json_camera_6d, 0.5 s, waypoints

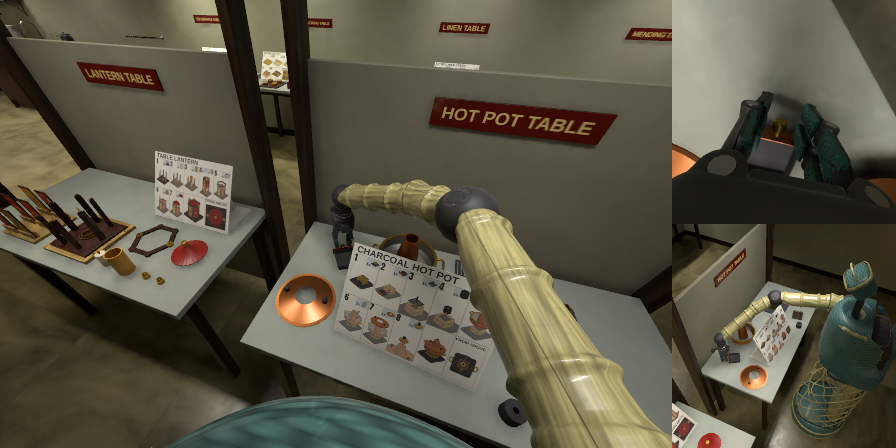R 27 73 1080, 0 75 66, 98 -14 16, 40. Base. Camera 812, 0 -74 -67
{"arm": {"position": [0.027, 0.073, 1.080], "rotation": [-0.208, -0.649, 0.732, 0.978, -0.138, 0.155], "gripper": 0.040}, "base": [0.000, 0.000, 0.000]}

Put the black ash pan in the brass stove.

{"arm": {"position": [0.027, 0.086, 1.085], "rotation": [-0.208, -0.652, 0.730, 0.978, -0.139, 0.154], "gripper": 0.040}, "base": [0.000, 0.000, 0.000]}
